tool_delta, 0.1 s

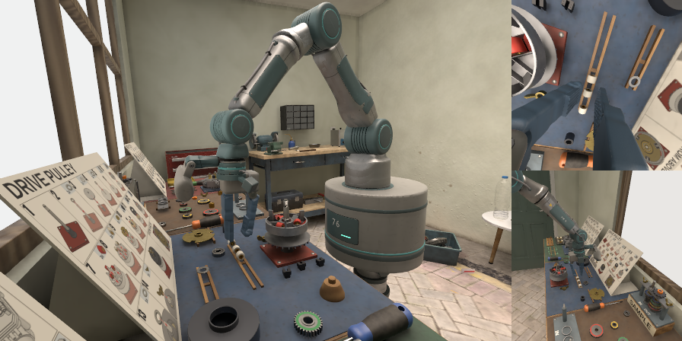R -67 238 547, -6 100 -2, -93 -6 -36, 25. Base. Camera 300, -1 16 99, 100 5 0

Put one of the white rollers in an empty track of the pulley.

R503500505 B500500500
